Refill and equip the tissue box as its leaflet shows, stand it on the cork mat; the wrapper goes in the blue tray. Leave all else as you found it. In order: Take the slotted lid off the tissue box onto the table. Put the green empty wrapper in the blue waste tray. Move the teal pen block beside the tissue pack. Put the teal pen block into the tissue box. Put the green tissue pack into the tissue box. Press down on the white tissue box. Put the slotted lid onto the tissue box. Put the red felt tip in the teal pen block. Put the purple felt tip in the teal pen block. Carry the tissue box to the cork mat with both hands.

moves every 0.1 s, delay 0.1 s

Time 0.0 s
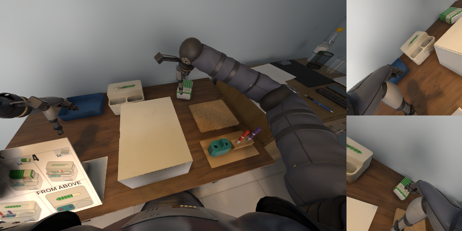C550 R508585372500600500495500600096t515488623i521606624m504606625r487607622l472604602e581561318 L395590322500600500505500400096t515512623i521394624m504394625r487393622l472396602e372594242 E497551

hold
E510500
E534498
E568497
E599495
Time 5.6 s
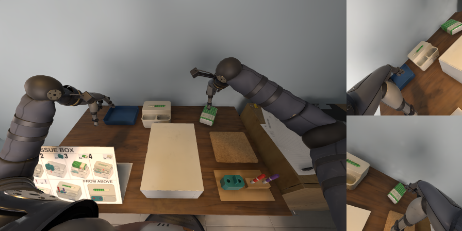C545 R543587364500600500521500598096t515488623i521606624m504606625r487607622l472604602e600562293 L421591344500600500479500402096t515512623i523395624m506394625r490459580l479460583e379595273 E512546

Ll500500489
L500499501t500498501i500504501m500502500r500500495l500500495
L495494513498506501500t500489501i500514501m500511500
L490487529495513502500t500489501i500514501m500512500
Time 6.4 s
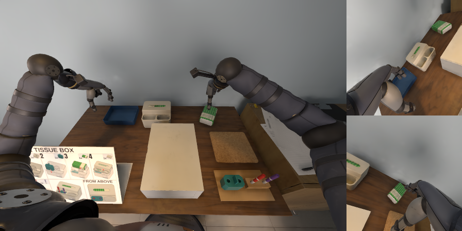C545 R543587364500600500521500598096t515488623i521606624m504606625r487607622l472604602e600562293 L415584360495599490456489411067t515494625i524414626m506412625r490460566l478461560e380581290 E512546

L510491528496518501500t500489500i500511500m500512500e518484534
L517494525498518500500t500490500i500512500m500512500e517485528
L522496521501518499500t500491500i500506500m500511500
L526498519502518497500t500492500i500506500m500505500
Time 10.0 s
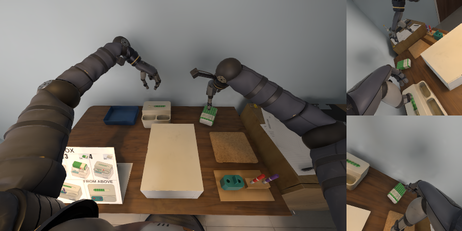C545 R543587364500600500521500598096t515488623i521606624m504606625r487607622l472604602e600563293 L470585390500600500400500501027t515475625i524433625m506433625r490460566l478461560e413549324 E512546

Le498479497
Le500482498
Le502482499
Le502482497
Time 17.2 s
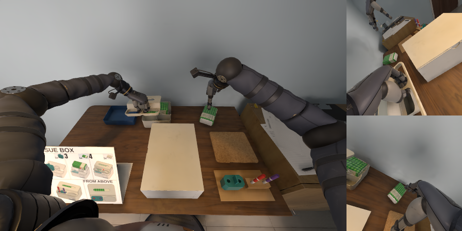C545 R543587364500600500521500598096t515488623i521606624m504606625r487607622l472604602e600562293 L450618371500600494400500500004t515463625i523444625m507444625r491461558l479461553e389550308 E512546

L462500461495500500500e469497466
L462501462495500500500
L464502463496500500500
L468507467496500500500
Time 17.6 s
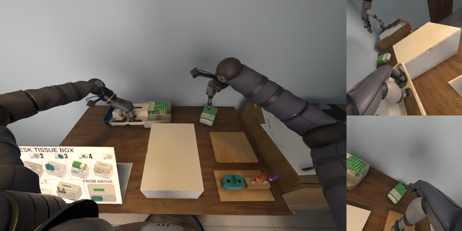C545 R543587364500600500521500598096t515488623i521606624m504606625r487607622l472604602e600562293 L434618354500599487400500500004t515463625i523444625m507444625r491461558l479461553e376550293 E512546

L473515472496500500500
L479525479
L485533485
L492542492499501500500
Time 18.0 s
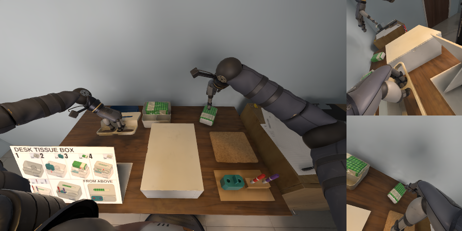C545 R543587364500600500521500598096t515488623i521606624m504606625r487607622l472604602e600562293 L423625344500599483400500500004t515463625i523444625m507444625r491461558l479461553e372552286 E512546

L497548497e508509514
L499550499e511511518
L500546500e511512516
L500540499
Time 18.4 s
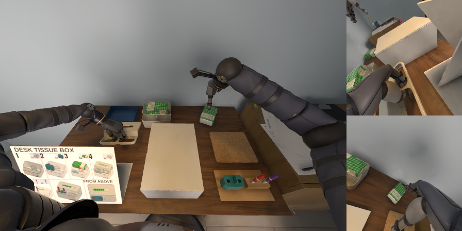C545 R543587364500600500521500598096t515488623i521606624m504606625r487607622l472604602e600562292 L421647341500598482400500501004t515463625i523444625m507443625r491461558l479461553e376558292 E512546

L500532500
L500528500
L500525500
L500515500
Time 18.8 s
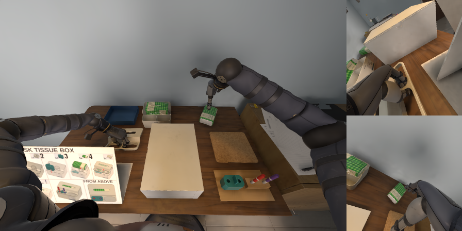C545 R543587364500600500521500598096t515488623i521606624m504606625r487607622l472604602e600562293 L421661341500598482400500501004t515463625i523444625m507443625r491461558l479461553e380565297 E512546

hold
L500499500
hold
L500500500t501486496i499507497m499506497
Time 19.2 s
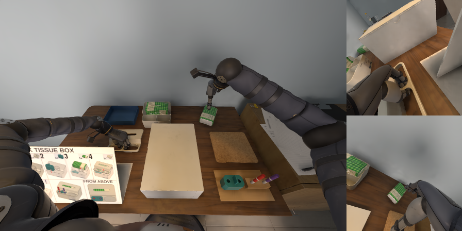C545 R543587364500600500521500598096t515488623i521606624m504606625r487607622l472604602e600562293 L421664341500598482400500501004t515463625i523444625m507444625r491461558l479461553e380565297 E512546

L500501500t500495499i500502499m500502499
Lt500501500i500499500m500499500
Lt500502500i500498500m500498500
L500499500t500503500i500497500m500497500e498502496
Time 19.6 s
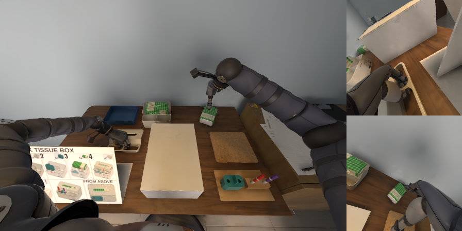C545 R543587364500600500521500598096t515488623i521606624m504606625r487607622l472604602e600562292 L421664341500598482400500501007t515464625i524442625m507442625r491461558l479461553e380566297 E512546

L500498500t500504500i500496500m500496500
L500496500t500512499i500488500m500489500r500500502l500500502
L500483503t500519499i500481500m500481500r499499505l500499504
L501471505500499500500t500524499i500476500m500478500r500500505l500500504
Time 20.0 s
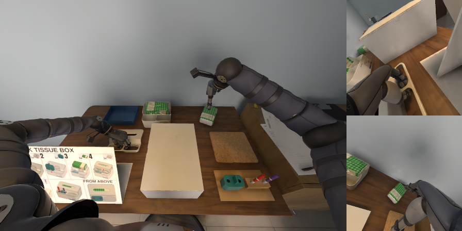C545 R543587364500600500521500598096t515488623i521606624m504606625r487607622l472604602e600562293 L421662341500598482400500501023t515472625i524434625m507434625r491461559l479461554e379565296 E512546

L502467507500497500500t500519500m500482500r500500503l500501503
L502470509500495500500t500511500r500500502l500501502
L503475511501490499500i500497500r500500502l500500502
L504480512501485499500
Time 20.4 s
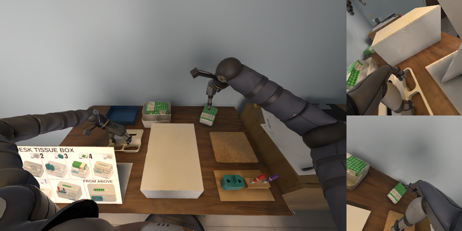C545 R543587364500600500521500598096t515488623i521606624m504606625r487607622l472604602e600562293 L422649345501599483400500495065t515493625i524413625m507413625r490460564l479462558e375560292 E512546

L505484512502482499500
L506485512502481499500r500499501l500500501
L505486512502481499500
L506486513502482499500e495491493
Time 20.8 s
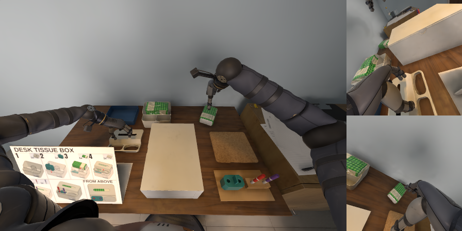C545 R543587364500600500521500598096t515488623i521606624m504606625r487607622l472604602e600562293 L424642350507599487405502468067t515494624i524413625m507413625r491460566l478461559e372558287 E512546

L506487513502482499500
L506487513502482499500
L505488512502482500500
L506487512502482500500
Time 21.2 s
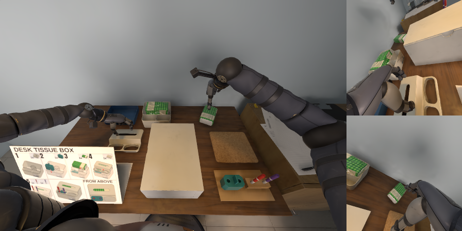C545 R543587364500600500521500598096t515488623i521606624m504606625r487607622l472604602e600562293 L427636356511599492417504444067t515494624i524413625m507413625r491460566l478461560e371555284 E512546

L507488513502482499500
L508488514502482499500
R500500500 L510489515502482499500
L512489516502482499500
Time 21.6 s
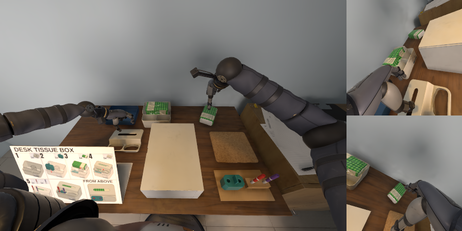C545 R543587364500600500521500598096t515488623i521606624m504606625r487607622l472604602e600562293 L430631362513599498435507424067t515494624i524413625m507413625r491460566l478461560e371553284 E512546

L513490517502481499500
L514491518502481499500
L517492519502483499500
L518493521503484500500
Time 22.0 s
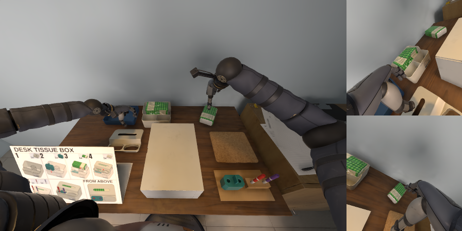C545 R543587364500600500521500598096t515488623i521606624m504606625r487607622l472604602e600562293 L436627370514599504458510410067t515494624i524413625m507413625r491460566l478461560e373551289 E512546

L521495523504485501500e516500525
L525497526505487502500
L530498529506488503500
L534501531506488503500
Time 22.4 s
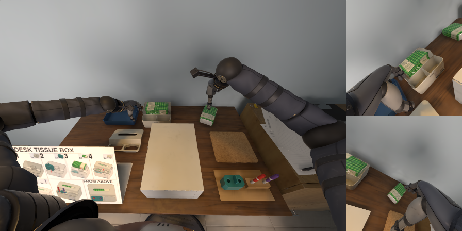C545 R543587364500600500521500598096t515488623i521606624m504606625r487607622l472604602e600562293 L446625381511599512476515404067t515494624i524413625m507413625r491460566l478461560e382552301 E512546

L537503534506488502500
L539505535506488502500e543510537
L540505535505488503500
L537504533505489503500
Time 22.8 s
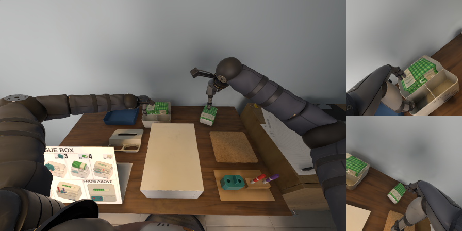C545 R543587364500600500521500598096t515488623i521606624m504606625r487607622l472604602e600562293 L462627396504597522493522403067t515494624i524413625m507413625r491460566l478461560e400557317 E512546

L523503520
L508501507502498501500
hold
L498500499
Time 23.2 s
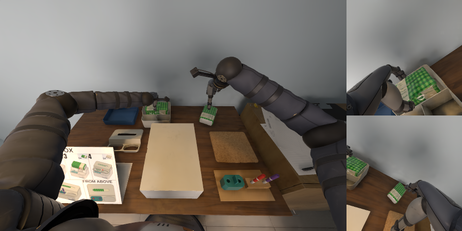C545 R543587364500600500521500598096t515488623i521606624m504606625r487607622l472604602e600562293 L470627403500597526500526403067t515494624i524413625m507413625r491460566l478461560e408559321 E512546

hold
hold
L500511504t500498500i500502500m499501500
L499522507t500488500i500507501m499506500r500500498l501500499
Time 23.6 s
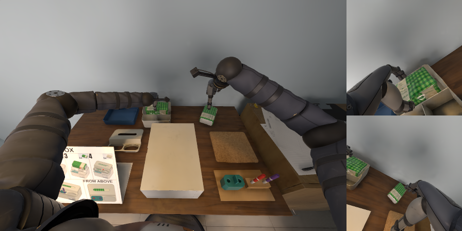C545 R543587364500600500521500598096t515488623i521606624m504606625r487607622l472604602e600562293 L469628403500597526500526403067t515494624i524413625m507413625r491460566l478461560e409560321 E512546

L499526508t500497500i500502500m500502500r499500500l501500500
L500523507t500487499i500507500m500507499r500500498l500499498e512511504
L501522506t500504500i500499500m500499500r500500501l500500501
L500520505
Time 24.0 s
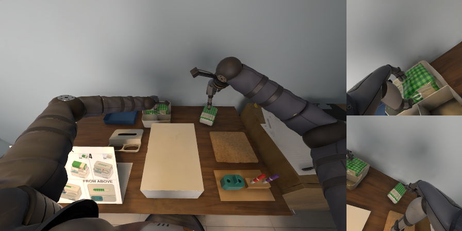C545 R543587364500600500521500598096t515488623i521606624m504606625r487607622l472604602e600562292 L469639406500597526500526403051t515484624i524419625m506418625r490460565l479461558e413566322 E512546

L499513502
L500504501
hold
hold
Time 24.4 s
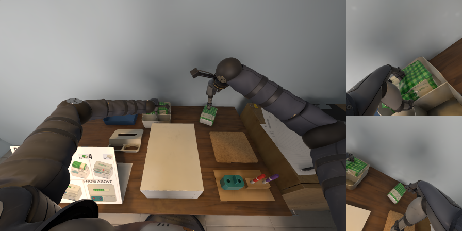C545 R543587364500600500521500598096t515488623i521606624m504606625r487607622l472604602e600562293 L470643408500597526500526403060t515491625i524416626m506416625r490460566l479461560e415568323 E512546

Lt500496500i500503500m500504500
L500500500i500504500m500505500
Lt500495500i500504500m500505500
Lt500496500i500505500m500505500
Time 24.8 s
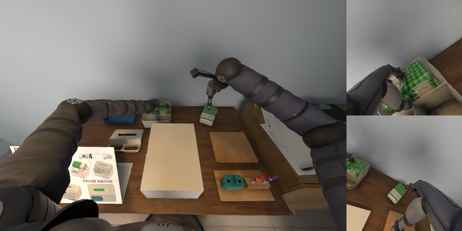C545 R543587364500600500521500598096t515488623i521606624m504606625r487607622l472604602e600562293 L469644408500597526499526403052t515487625i524420626m506420625r490460566l479461560e415568323 E512546

Lt500496500i500505500m500505500
Lt500496500i500505500m500505500
Lt500496500i500506500m500505500
Lt500496500i500506500m500505500
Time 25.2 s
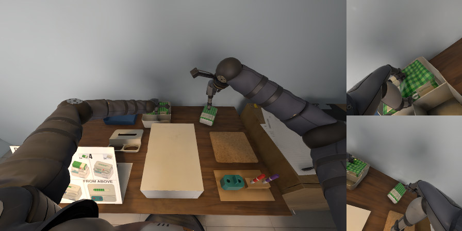C545 R543587364500600500521500598096t515488623i521606624m504606625r487607622l472604602e600562293 L469643408500597526500526403042t515482625i524426626m506426625r490460566l479461560e415568323 E512546

Lt500496500i500506500m500505500
Lt500495500i500507500m500505500
Lt500495500i500507500m500505500
Lt500495500i500507500m500505500
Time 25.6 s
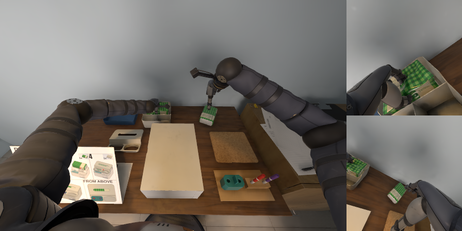C545 R543587364500600500521500598096t515488623i521606624m504606625r487607622l472604602e600562293 L469643408500597526500526403029t515477625i524434626m506432625r490460566l479461560e415568323 E512546

Lt500495500i500507500m500505500
Lt500494499i500507499m500505500
Lt500494499i500507499m500505500
Lt500495500i500506500m500505500
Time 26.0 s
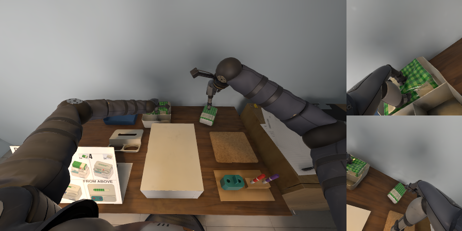C545 R543587364500600500521500598096t515488623i521606624m504606625r487607622l472604602e600562293 L469643408500597526500526403015t515471624i524443625m506439625r490460566l479461560e415568323 E512546

Li500505500m500505500
Lt500497500i500505500m500505500
Lt500495500i500506499m500505500
Lt500495500i500505499m500505500
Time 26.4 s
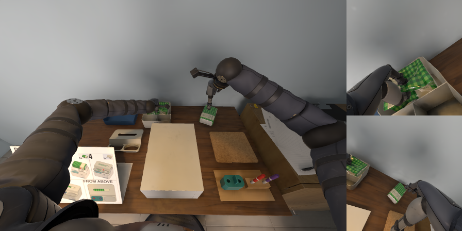C545 R543587364500600500521500598096t515488623i521606624m504606625r487607622l472604602e600562293 L469643408500597526500526403005t516467624i524449626m506445625r490460566l479461560e415568323 E512546

Lt499495500i500505499m500505500
Lt499495500m500505500
Lt500495500m500505500
Lt500494500m500505500
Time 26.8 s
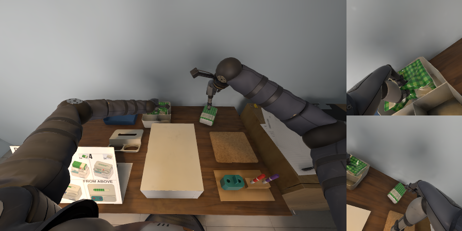C545 R543587364500600500521500598096t515488623i521606624m504606625r487607622l472604602e600562293 L469643408500597526500526403000t515463625i525452625m506450626r490460566l479461560e415568323 E512546

Lt500493499
Lt500491499m500503499
Lt502483494i497507497m499508495r500500499l500500499
Lt503470486i495513494m498515490r500500497l501500497
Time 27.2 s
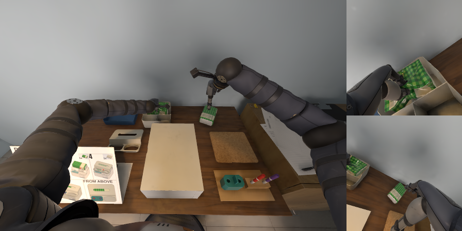C545 R543587364500600500521500598096t515488623i521606624m504606625r487607622l472604602e600562293 L469643408500597526500526403000t515461626i525452625m506450627r490460566l479461560e415568323 E512546

Lt505460478i492518491m497521486
Lm497520487r500500497l501500497
Li497519490r500500497l501500497
Li494517491
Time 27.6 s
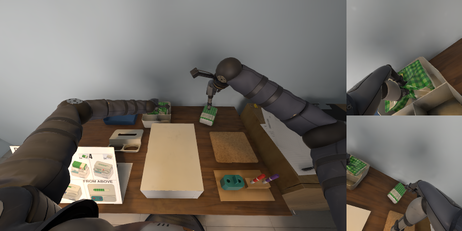C545 R543587364500600500521500598096t515488623i521606624m504606625r487607622l472604602e600562293 L469643408500597526500526403000t513460625i524454624m507451626r490460562l479461556e415568323 E512546

Lr500500497l500500498
Lr500500497l500500498
L500491500i493516492l500500498
L500475500r499499498l500499498
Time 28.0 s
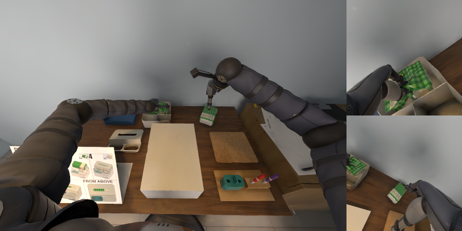C545 R543587364500600500521500598096t515488623i521606624m504606625r487607622l472604602e600562292 L469642408500597526500526403000t513459625i524454624m507450627r491460559l479461553e414567323 E512546

L500463500r499499498e491478500
L500459500e490475499
L498461500r500499499l500499499e490479498
L495463500e490480497
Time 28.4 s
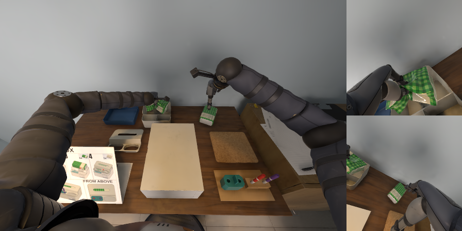C545 R543587364500600500521500598096t515488623i521606624m504606625r487607622l472604602e600562293 L469628408500596526499526404000t513459625i524454624m507451627r490459557l479460552e411560323 E512546

L486466500r500499499l500499499
L472472500499500500500r500499499l500499499
L459479500
L453482500499500500500r500499499
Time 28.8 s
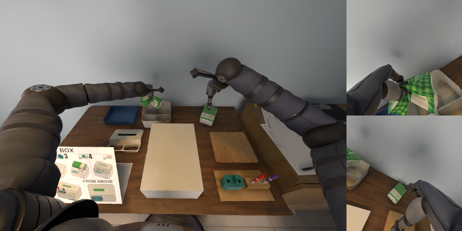C545 R543587364500600500521500598096t515488623i521606624m504606625r487607622l472604602e600562293 L458614408500597526500525403000t513459625i524454624m507451626r490458556l478458551e401552318 E512546

Re500500500 L450488500498500500500e473490481
L451494501e475492480
L453502501499500500500e478498481
L454510500499501500500e481503483
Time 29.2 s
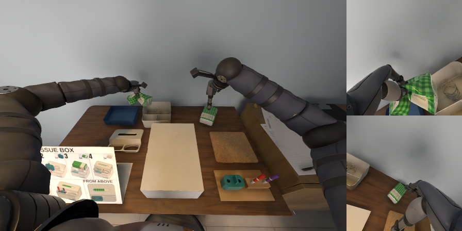C545 R543587364500600500521500598096t515488623i521606624m504606625r487607622l472604602e600562293 L437611408500597524499524403000t513459625i524454624m507451627r490457556l478458551e390549310 E512546

L455517500499500500500e485505486
L456524500499500500500e489507489
L458529500499500500500
L459532501499500500500
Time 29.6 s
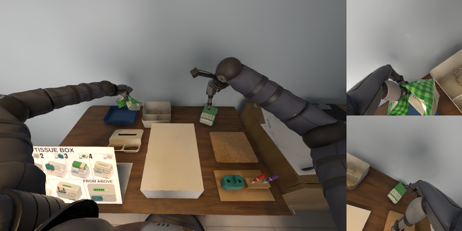C545 R543587364500600500521500598096t515488623i521606624m504606625r487607622l472604602e600562293 L421619408500597522499522403000t513459625i524454624m507451627r490457556l478458551e386551306 E512546

L459534500499500500500
L459534500
L468527500
L485513500500500500500
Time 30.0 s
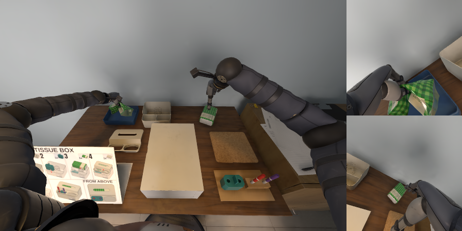C545 R543587364500600500521500598096t515488623i521606624m504606625r487607622l472604602e600562293 L402634408500598521499521402000t513459625i524454624m507451627r490457556l478458551e385557304 E512546

hold
hold
hold
hold
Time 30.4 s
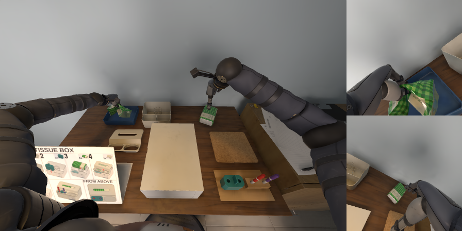C545 R543587364500600500521500598096t515488623i521606624m504606625r487607622l472604602e600562293 L401635408500598521499521402000t513459625i524454624m507451626r490457556l478458551e385558304 E512546

hold
hold
hold
hold
hold
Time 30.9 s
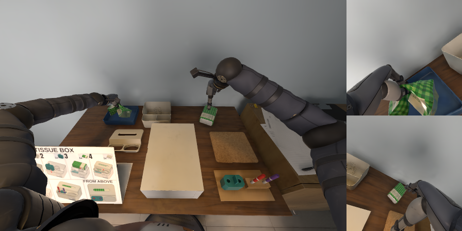C545 R543587364500600500521500598096t515488623i521606624m504606625r487607622l472604602e600562293 L401635408500598521499521402000t513459625i524454624m507451626r490457556l478458551e385558304 E512546

hold
hold
hold
hold
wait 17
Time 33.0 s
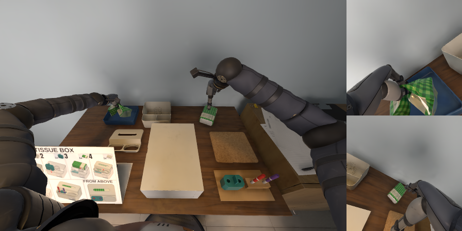C545 R543587364500600500521500598096t515488623i521606624m504606625r487607622l472604602e600562293 L401635408500598521499521402000t513459625i524454624m507451626r490457556l478458551e385558304 E512546

hold
hold
L499517500
L499534500500501500500
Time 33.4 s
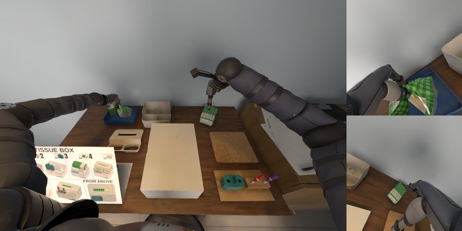C545 R543587364500600500521500598096t515488623i521606624m504606625r487607622l472604602e600562293 L401637409500598521499521402000t513459625i524454624m507451626r490457556l478458551e386559305 E512546

L500541500
L500537501
L500523500
hold
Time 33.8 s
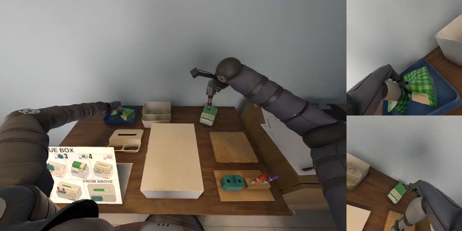C545 R543587364500600500521500598096t515488623i521606624m504606625r487607622l472604602e600562292 L401653408501598521498521402000t513459625i524454624m507451626r490457556l478458551e391567308 E512546

L500500500
hold
L500500500
hold
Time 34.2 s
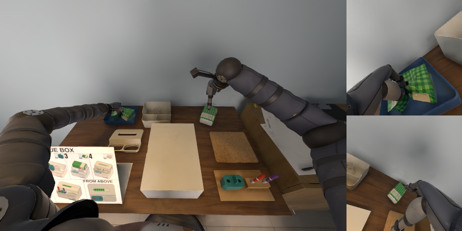C545 R543587364500600500521500598096t515488623i521606624m504606625r487607622l472604602e600562293 L401653408500598521498521402000t513459625i524454624m507451626r490457556l478458551e391568308 E512546

R503500498 Lt507463480i493515492m497519488
R516501487502497500500 Lt505476488i497506497m498509493r500501502l500501501
R531503476503493500500 L500500500t503502497i500488501m500488499r500501504l501501503
R540504470503491500500 Lt502522500i501475501m501473501r500502508l501502507
